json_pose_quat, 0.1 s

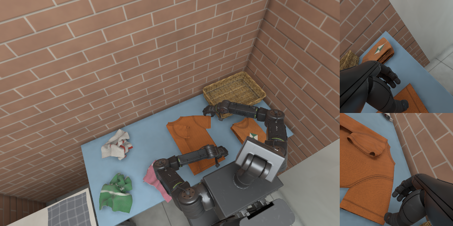R 576 -215 70, 9 -9 -99, 71 71 0, 33, tips 13 17 104, 18 62 106, 3 62 105, -10 63 102, -23 64 92. L 269 -128 61, 0 0 -100, 0 100 0, 33, tips 12 -17 104, 18 -62 105, 4 -62 105, -11 -63 102, -23 -64 91. Base. Camera -11 277 1328, 50 -17 -85, -42 -90 -7
{"right": {"position": [0.576, -0.215, 0.070], "rotation": [0.060, 0.381, 0.922, -0.023], "gripper": 0.033, "thumb": [0.013, 0.017, 0.104], "index": [0.018, 0.062, 0.106], "middle": [0.003, 0.062, 0.105], "ring": [-0.010, 0.063, 0.102], "little": [-0.023, 0.064, 0.092]}, "left": {"position": [0.269, -0.128, 0.061], "rotation": [0.001, -0.002, -1.000, -0.002], "gripper": 0.033, "thumb": [0.012, -0.017, 0.104], "index": [0.018, -0.062, 0.105], "middle": [0.004, -0.062, 0.105], "ring": [-0.011, -0.063, 0.102], "little": [-0.023, -0.064, 0.091]}, "base": [0.000, 0.000, 0.000]}

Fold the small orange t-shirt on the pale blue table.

{"right": {"position": [0.583, -0.214, 0.056], "rotation": [0.064, 0.385, 0.920, -0.027], "little": [-0.023, 0.065, 0.092]}, "left": {"position": [0.267, -0.135, 0.050], "rotation": [0.000, -0.002, -1.000, -0.001], "thumb": [0.013, -0.017, 0.104]}}
